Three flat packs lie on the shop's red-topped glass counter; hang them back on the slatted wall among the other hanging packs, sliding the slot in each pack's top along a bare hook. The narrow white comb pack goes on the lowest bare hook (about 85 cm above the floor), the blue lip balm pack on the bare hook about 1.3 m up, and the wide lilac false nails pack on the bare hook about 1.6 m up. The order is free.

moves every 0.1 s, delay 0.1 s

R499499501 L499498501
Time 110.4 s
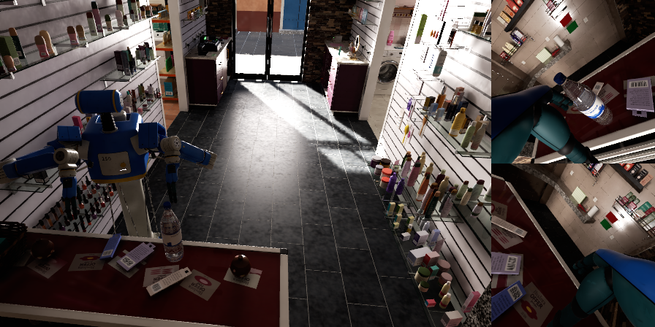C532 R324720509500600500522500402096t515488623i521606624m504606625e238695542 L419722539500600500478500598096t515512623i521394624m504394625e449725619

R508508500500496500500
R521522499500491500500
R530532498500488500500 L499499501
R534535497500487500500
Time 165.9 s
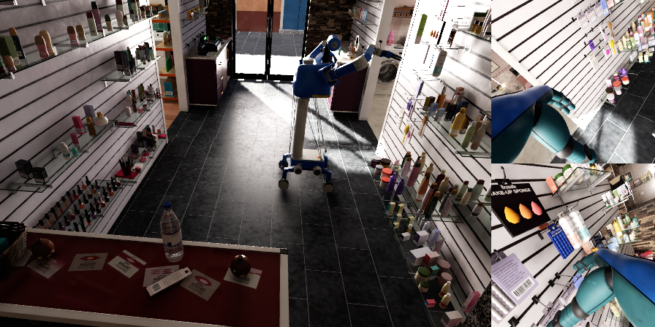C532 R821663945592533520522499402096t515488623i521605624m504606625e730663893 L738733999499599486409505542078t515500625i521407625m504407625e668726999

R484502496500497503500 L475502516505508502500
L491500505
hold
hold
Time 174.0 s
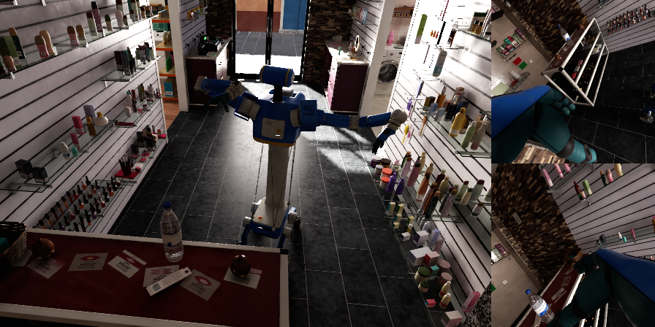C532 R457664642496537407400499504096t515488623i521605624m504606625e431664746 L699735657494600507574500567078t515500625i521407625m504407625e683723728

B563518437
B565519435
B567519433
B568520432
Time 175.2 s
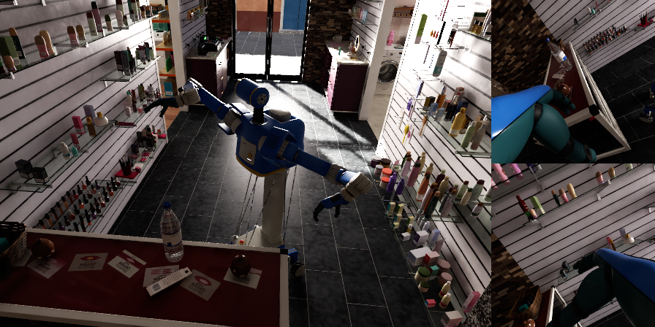C532 R374664637442537427422500562096t515488623i521605624m504606625e415665738 L579735508499600509599500511078t515500625i521407625m504407625e609723575

B561518439
B558517442
B555516445
B553516447
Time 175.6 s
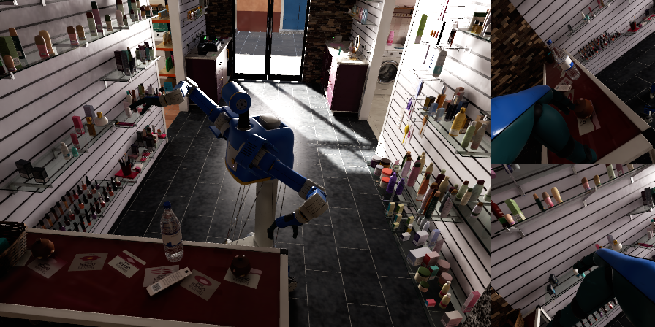C532 R354664644431537437432499574096t515488623i521605624m504606625e411665737 L536735484500600509600500495078t515500625i521407625m504407625e580723549

B548515452
B543513457
B538511461
B534511465
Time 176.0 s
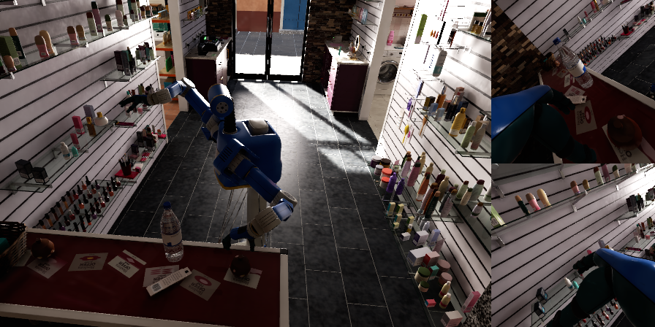C532 R337665653423537448444500583096t515488623i521605624m504606625e406665737 L494735468502600509598500481078t515500625i521407625m504407625e546723525

B529510470
B524508476
B519506482
B513504487
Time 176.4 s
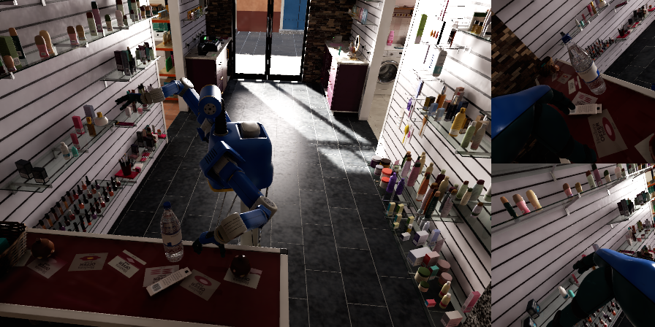C532 R327664660419537455451500587096t515488623i521605624m504606625e404665737 L468734462503600509596500473078t515500625i521407625m504407625e522723514

B507502492
hold
hold
hold
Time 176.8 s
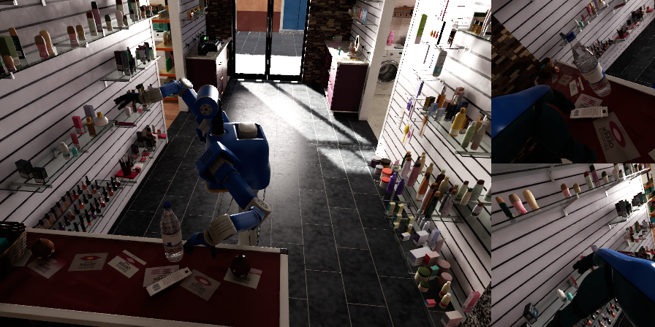C532 R326664662418537456453500588096t515488623i521605624m504606625e403665737 L462734461503600509596500471078t515500625i521407625m504407625e516723511

hold
hold
hold
hold
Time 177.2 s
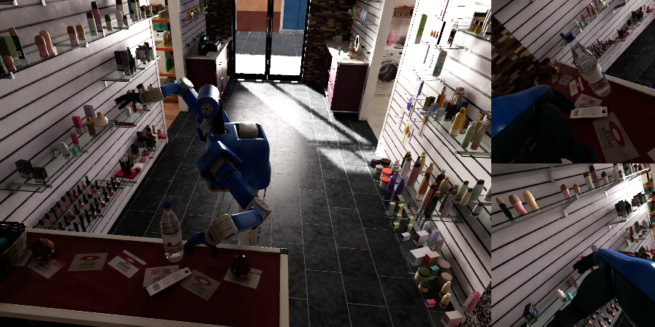C532 R326664662418537456453500588096t515488623i521605624m504606625e403664737 L462734462503600509596500471078t515500625i521407625m504407625e516723511

hold
hold
Li500499500m500502500
Lt500503500i499495500m500519495
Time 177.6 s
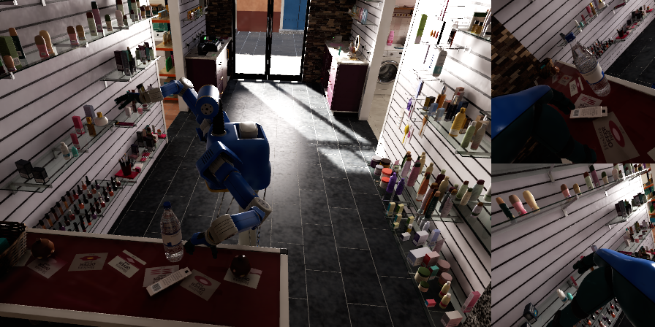C532 R326664662418537456453500588096t515488623i521605624m504606625e403664737 L463734462502600509596500471078t515500625i521407625m504407625e516723511

Lt500508499i496491499m501538480
Lt500511499i495489499m502543461
Lt500509498m502530460
Li498496499m501513473
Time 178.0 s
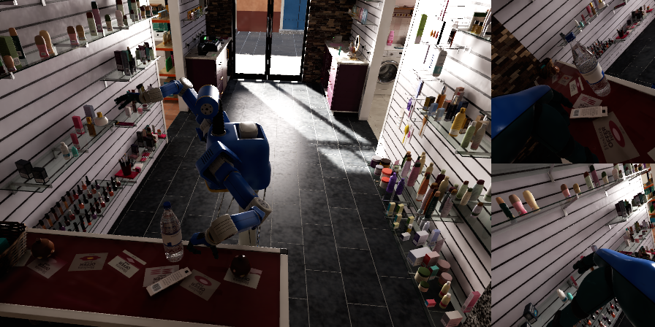C532 R326664662418537456453500588096t515488623i521605624m504606625e403664737 L462734462502600509596500471071t515509624i517397624m505449597e516723511

hold
Lt500501500m500502493
Lm500501495
hold
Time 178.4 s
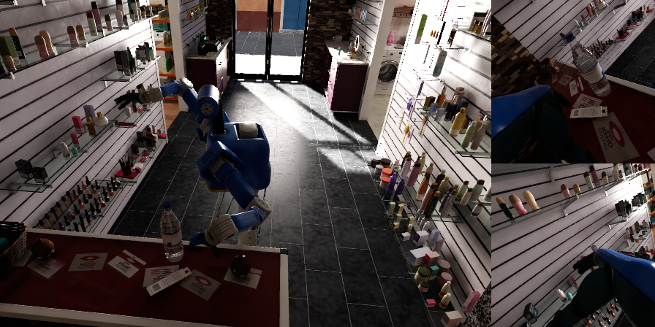C532 R326664662418537456453500588096t515488623i521605624m504606625e403664737 L462734462502600509596500471072t515512623i516394624m506456577e516723511

hold
L485515505500507500500t500488502i500512502e499497499
L468532509500514500500t500483500i500518498e493500496
L461538510500516500500t500485499i500516497e485505492
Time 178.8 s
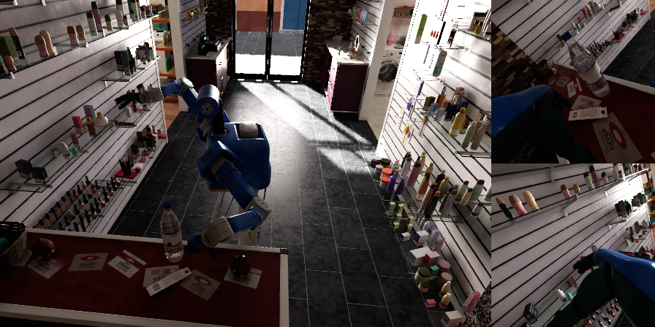C532 R326664662418537456453500588096t515488623i521605624m504606625e403664737 L458739463503600509593500464063t515507624i516401625m506457575e515723511

L461538509500517501500t500490498i499506500
L461538509499517501500t500483501i500515499m500500497
L463537510499516500500t500499499i500501498m500500499
L464536511500516500500t500496500i500504500
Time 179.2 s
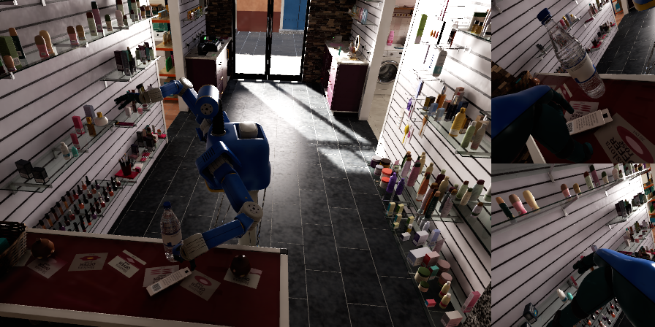C532 R326664662418537456453500588096t515488623i521605624m504606625e403664737 L439759467506600507579500439034t515487624i515421623m506457573e504727505

L462536511500516501500t501491499i501508499m500500498
L462537510499516501500t500504498i500496499m500500501
L465534509499515501500t500501501i500500499m500500501
L479520506500509501500t500496500i500503499m500500498
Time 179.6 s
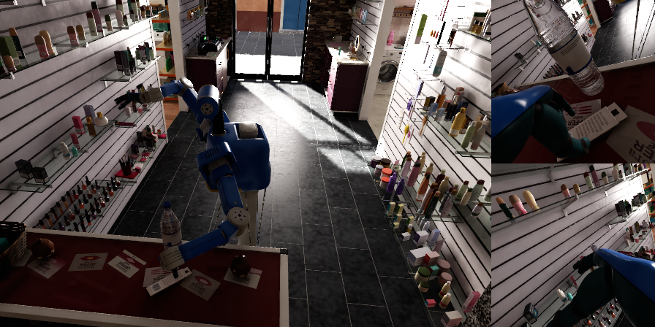C532 R326664662418537456453500588096t515488623i521605624m504606625e403664737 L424774470507600506565500424033t516487623i516420622m506457573e493731502

L494505503t501487500i501513498
Lt501489499i501510499
L503497502499500500500t500496499i500503499m501500497
Lt500501500i500498500m501500497
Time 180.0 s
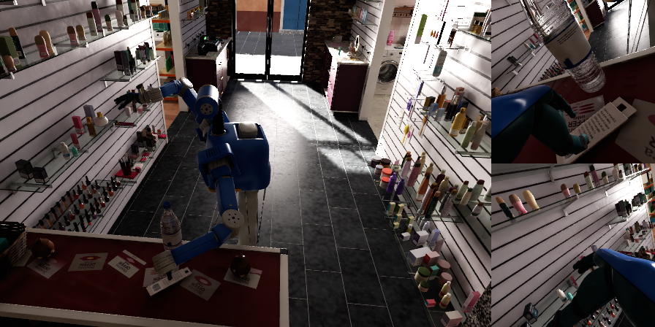C532 R326664662418537456453500588096t515488623i521605624m504606625e403664737 L420777471507600505560500420020t516478623i516429621m506457570e488733501

Lt499503501i500497501
Lt499508502i499491504m499500500
Lt500520503i499478506m499500504
Lt500530500i500471502m500500506
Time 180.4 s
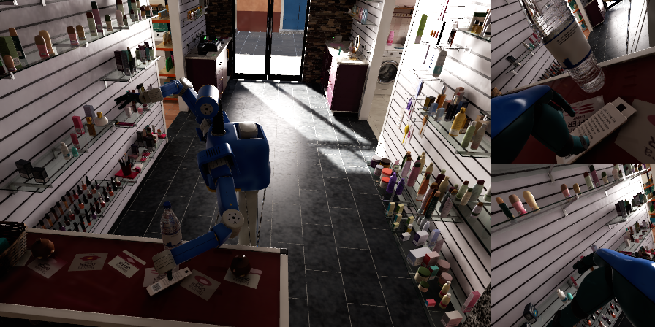C532 R326664662418537456453500588096t515488623i521605624m504606625e403664737 L420777471507600505560499420034t515487625i515417625m506457569e488733501

L501498501t500523499i500478499
Lt500514497i501488497
Lt500506499i500496499
hold
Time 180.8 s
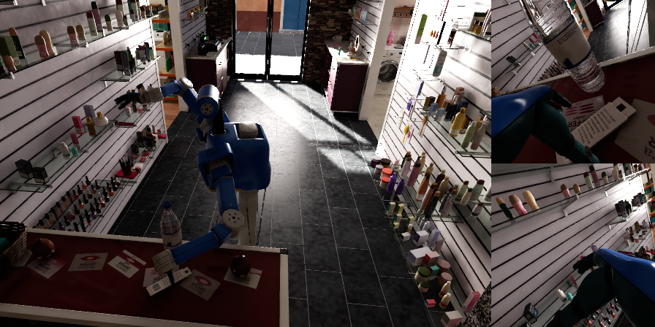C532 R326664662418537456453500588096t515488623i521605624m504606625e403664737 L420777471507600505560500420068t515510624i516395624m507457574e488733501

hold
hold
L501499501t500492502i500505502
L501500502t500485502i500511502
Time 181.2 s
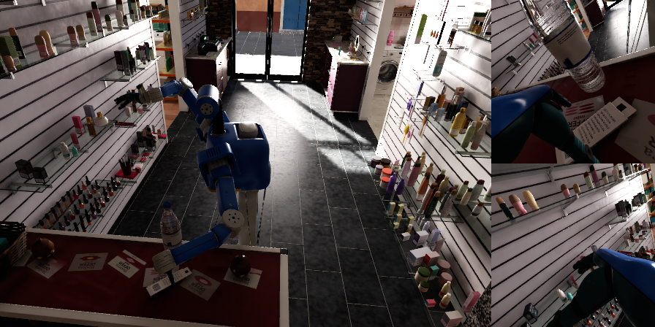C532 R326664662418537456453500588096t515488623i521605624m504606625e403664737 L420777471507600505560500420071t516512623i515395624m507457574e488733501

L501501502i500511501
L502501501i500512497
L502501501500500501500
L501501501i500505496
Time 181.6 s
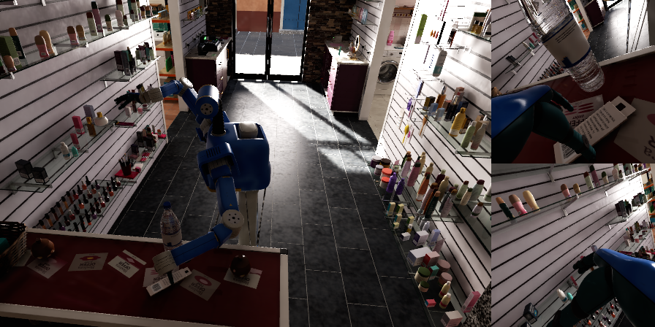C532 R326664662418537456453500588096t515488623i521605624m504606625e403664737 L420778471507600505560500420048t516497627i516410624m507457574e488733501

L501500501t499500497
L501500501
L501501502t500498496
L501501502t500497499i499502500
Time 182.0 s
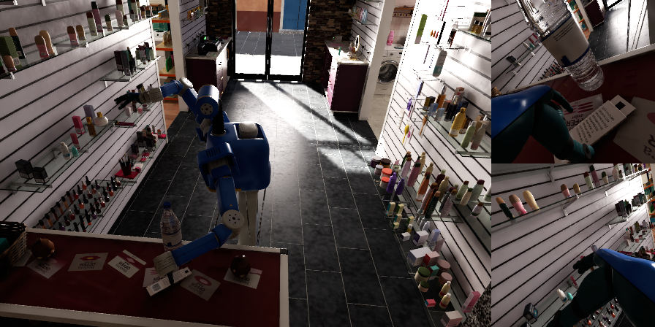C532 R326664662418537456453500588096t515488623i521605624m504606625e403664737 L420779471506600505560500420046t515496624i516413621m507457574e488734502

Lt500493501i500507500m500500499
L501500501t500500499i500499500m500500501
L501500501t500499500i500501500m499500500
Lt500496500i500504500m500500498
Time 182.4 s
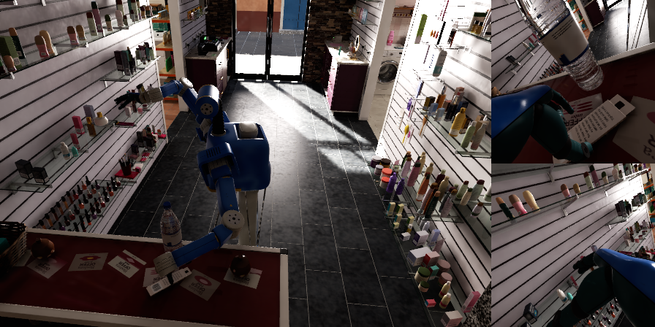C532 R326664662418537456453500588096t515488623i521605624m504606625e403664737 L420780471506600505560500420041t515492623i515415621m506457574e488734502

Lt499501498i500498500m500499500
Lm500500501
L501499501
L501504501t499502499e499499499
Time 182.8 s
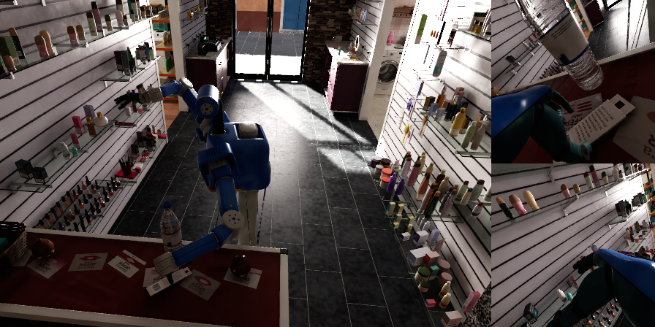C532 R326664662418537456453500588096t515488623i521605624m504606625e403664737 L420780471506600505560500420042t515492621i515414621m506456574e488734502

L501509501
L501510501500500500500
L501510502
L501506502t501500500
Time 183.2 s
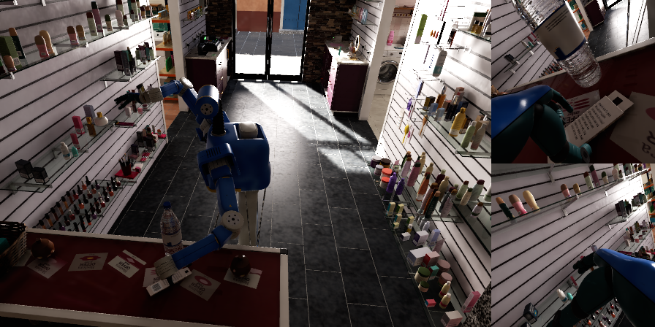C532 R326664662418537456453500588096t515488623i521605624m504606625e403664737 L420785471507600505560500420043t514493621i515413621m506457574e488735502

hold
L501498501500500500500
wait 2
L501500501
L501501501
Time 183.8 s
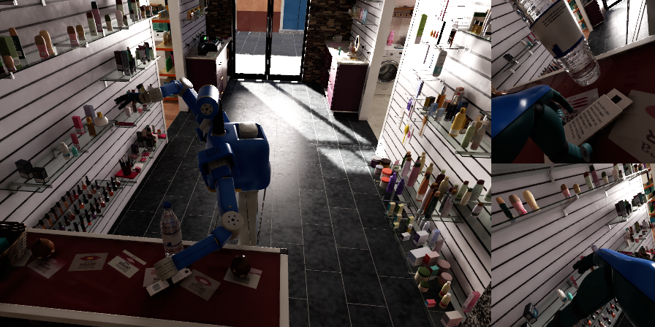C532 R326664662418537456453500588096t515488623i521605624m504606625e403664737 L421786471507600505560500420043t515493621i515413621m506457574e487736502

L501502501
L501502501
L501503501
L500502501
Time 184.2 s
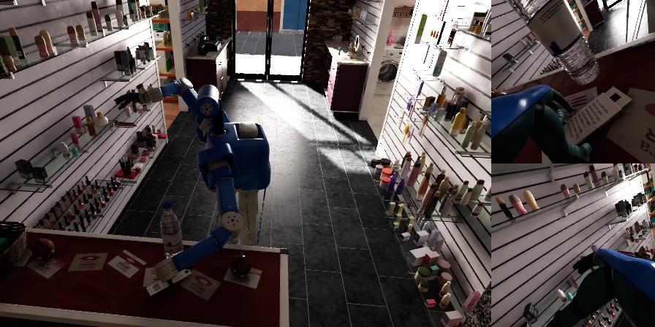C532 R326664662418537456453500588096t515488623i521605624m504606625e403664737 L421788471507600505560500420043t515493621i515413621m506457574e487737502

L500502501
L501502501t499500500
L501498501
Lt498500500
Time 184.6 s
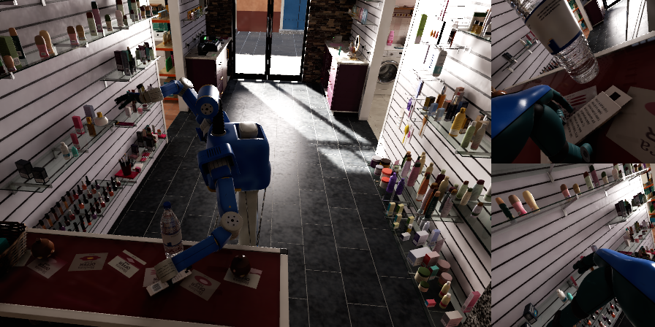C532 R326664662418537456453500588096t515488623i521605624m504606625e403664737 L421788471507600505560500420043t515493620i515413621m506457574e487737502

Lt500500499
Lt501500500
Lt500501500
Lt501500500
L501499502t500497497i500505493
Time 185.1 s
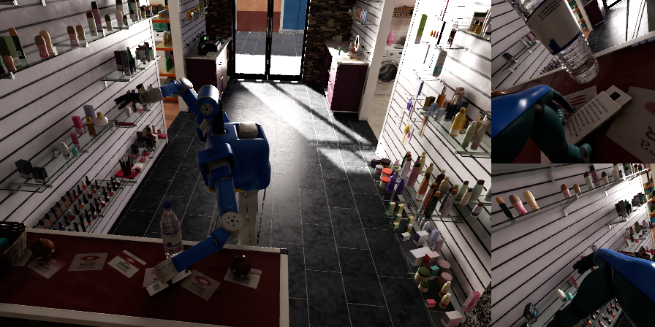C532 R326664662418537456453500588096t515488623i521605624m504606625e403664737 L420788471507600505560500420044t515494620i515413621m506457574e487737502

L501502502t501494492
L501505501t500495492i500504492
L500505501t500496493i500503493
L500503501t501496493i501504493
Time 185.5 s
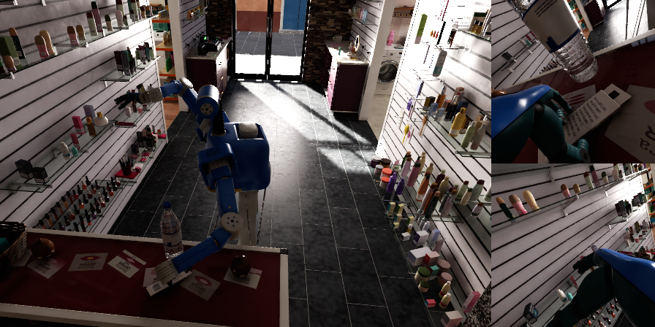C532 R326664662418537456453500588096t515488623i521605624m504606625e403664737 L420791471507600505560500420035t515488612i515419612m506457574e487738503

L501503501t501495495i501504496
L501503501i501504498
Lt500495499i500504500
L501500501t500499500i500502499
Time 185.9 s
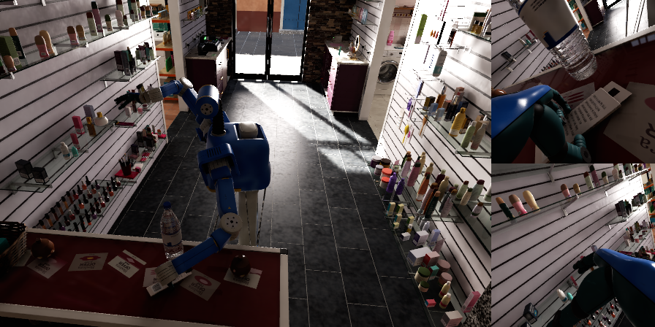C532 R326664662418537456453500588096t515488623i521605624m504606625e403664737 L420792471507600505560500420028t516483607i516423608m506457574e486739503

Lt500497500i500503499m500500498
Lm500500497
L501500501t500495499i500505499m500500497
Lm500500497
hold
Lt500496499m500500497
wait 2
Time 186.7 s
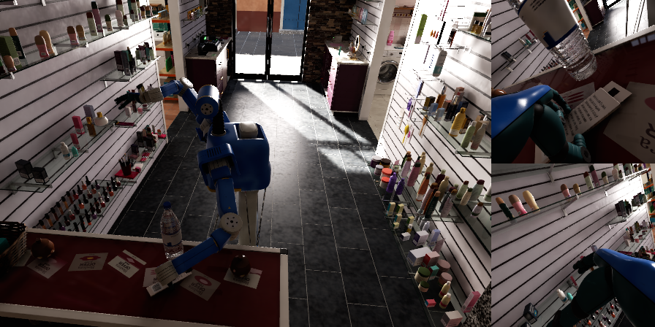C532 R326664662418537456453500588096t515488623i521605624m504606625e403664737 L420792471507600505560500420028t516483607i516424607m506457569e486739503

L502494501t500495499i501505499m500499498
L503486501
L506473500t500494499i501507499m500500497
L511463499500498500500
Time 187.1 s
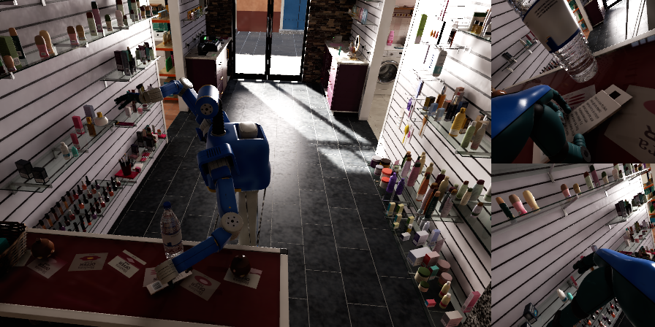C532 R326664662418537456453500588096t515488623i521605624m504606625e403664737 L421788471507600506560500420028t516483607i516424607m506456567e487738503

L522459497500493499500m500500497
L531459495500488500500
L536458494500486500500
L538459494500484500500
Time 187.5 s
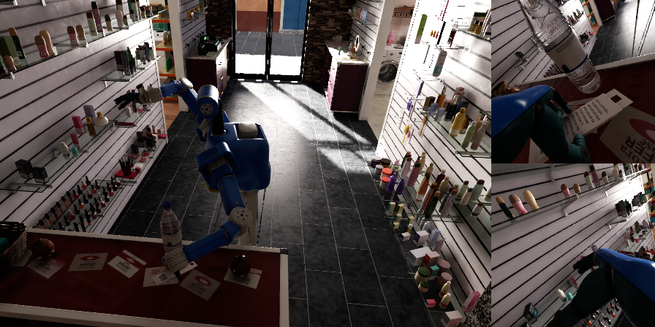C532 R326664662418537456453500588096t515488623i521605624m504606625e403664737 L433769468506600506572500431028t516483607i516424608m506456564e500730504

L539459493500483500500
L539460493501483500500e528486510
L538460493501484499500e524486510
L538460493500484499500e521489510
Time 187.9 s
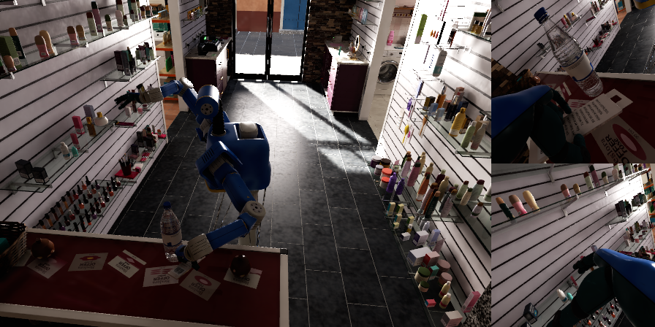C532 R326664662418537456453500588096t515488623i521605624m504606625e403664737 L450752465504600508587500451028t516483607i516424608m506456564e512725509

L538459493500484500500e519490510
L536462494500485500500i501507498m500499499e516488508
L522476497500490499500
L508492499
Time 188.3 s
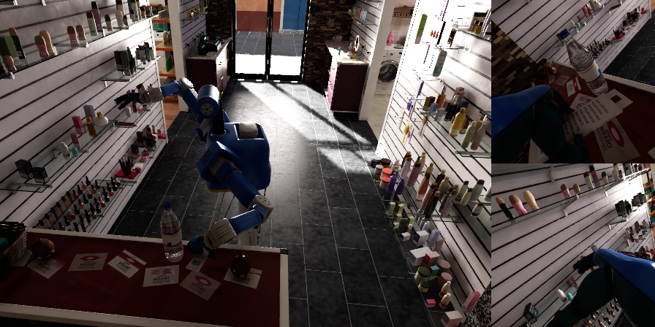C532 R326664662418537456453500588096t515488623i521605624m504606625e403664737 L463738462503600508595500470028t516483607i516424608m506455563e519721513

hold
L499499501
hold
B498499503
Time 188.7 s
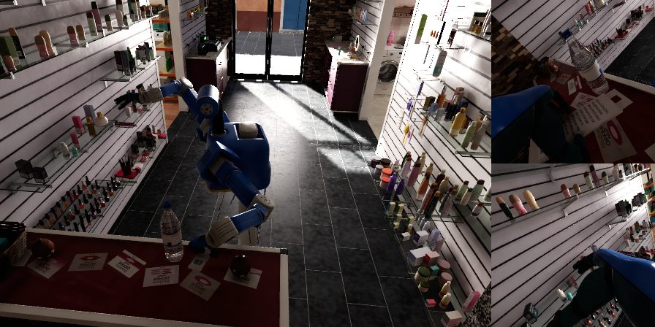C532 R326664662418537456453500588096t515488623i521605624m504606625e403664737 L463738462503600509596499471028t516483607i516424608m506455563e519721513

B493498508
B488497513
B483495519
B478493525
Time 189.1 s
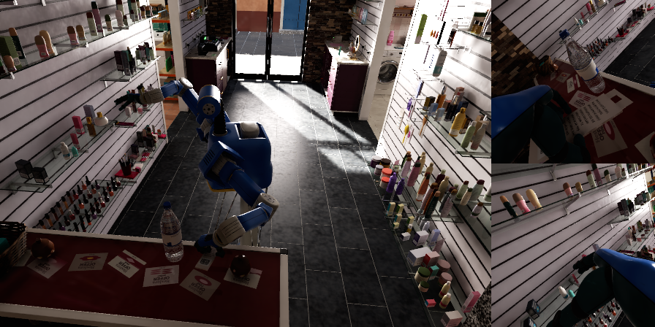C532 R329665658420537453449500586096t515488623i521605624m504606625e403664736 L474738463503600509597499474028t516483607i516424608m506455563e529721517

B474492530
B470490535
B465489540
B461488545
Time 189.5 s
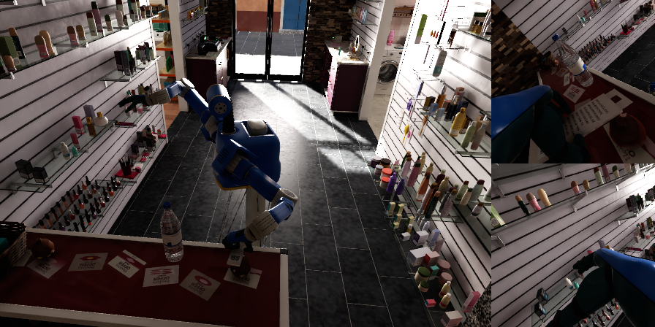C532 R338664650424537446442500581096t515488623i521605624m504606625e405664735 L500738469502600509599499483028t516483607i516424608m506455563e546721525

B457486550
L503498502 B454484555
B450483559
B446481563
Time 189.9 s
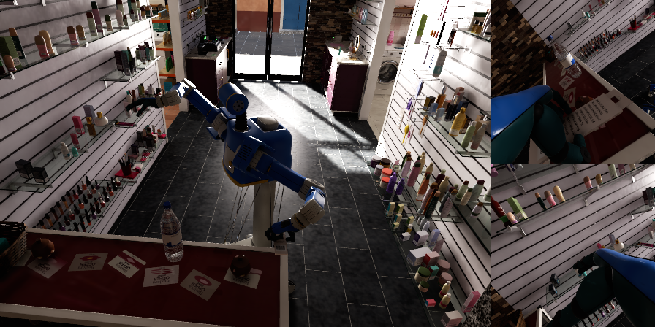C532 R359664635435537433428499569096t515488623i521605624m504606625e409665731 L551738487500600509600499501028t516483607i516424608m506455563e588721553

B443480567
B442479569
B439478572
B436477575
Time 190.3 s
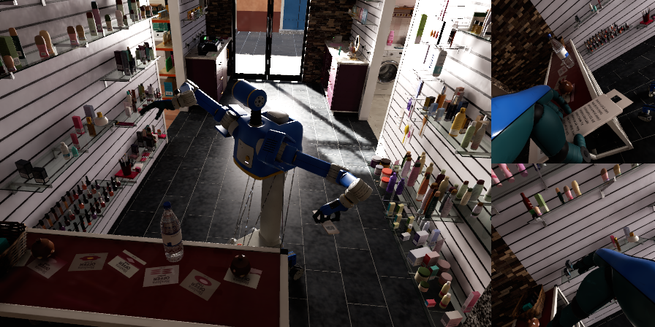C532 R381664625449537423417499555096t515488623i521605624m504606625e412665729 L597738514499600509598499520028t516483607i516424608m506455563e617721581

B434477577
B433476579
B433476579
B431475581
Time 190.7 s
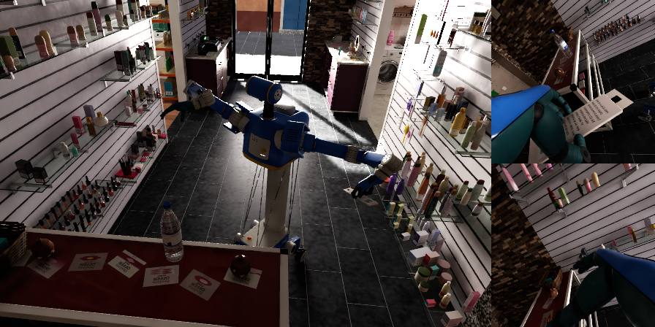C532 R413664618469537413406499534096t515488623i521605624m504606625e418665726 L649738562496600509591500542028t516483607i516424608m506455563e652721630

B432475581
B431474582
B431475581
B431475581
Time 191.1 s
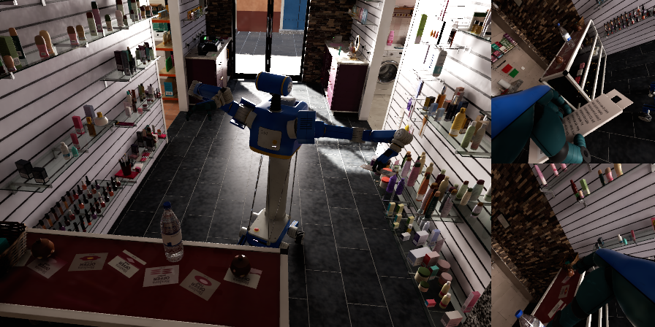C532 R447664619491537408400499509096t515488623i521605624m504606625e425665725 L689738623494600507577500563028t516483607i516424608m506455563e675721691

B432475580
B433476579
B436477576
B437478574
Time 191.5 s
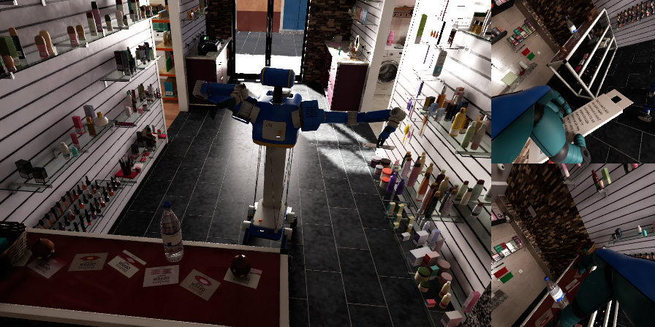C532 R482664631517537409402499482096t515488623i521605624m504606625e433665726 L715738700493600505557500582028t516483607i516424608m506455563e683721769

B439478572
B441479570
B444480566
B447482562
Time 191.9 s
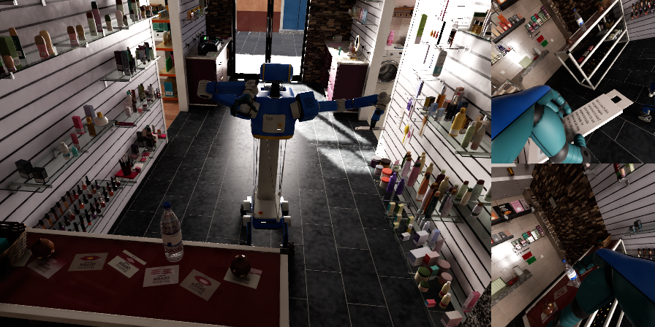C532 R506664645536537414408499462096t515488623i521605624m504606625e439665728 L719738762492600504539500592028t516483607i516424608m506455563e673721823

B450483559
B454484555
B457486550
B462488544
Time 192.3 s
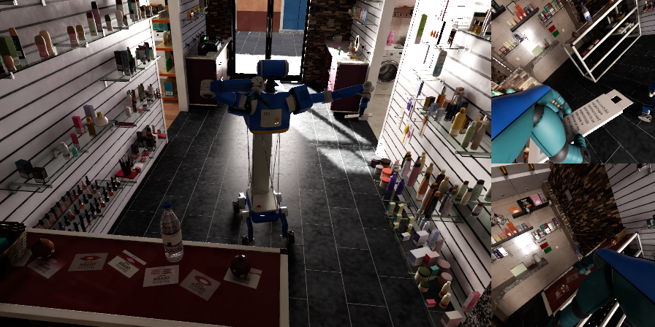C532 R522664659548537421415499448096t515488623i521605624m504606625e442665730 L714738807491600502524500597028t516483607i516424608m506455563e662721855

B466489539
B470490535
B474492530
B479494525
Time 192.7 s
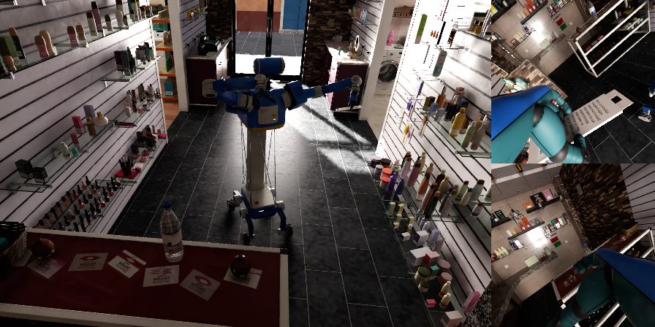C532 R532664671557537427421500438096t515488623i521605624m504606625e445664732 L706738840491600501513500599028t516483607i516424608m506455563e647721884

B484495519
B488496513
B494498507
hold
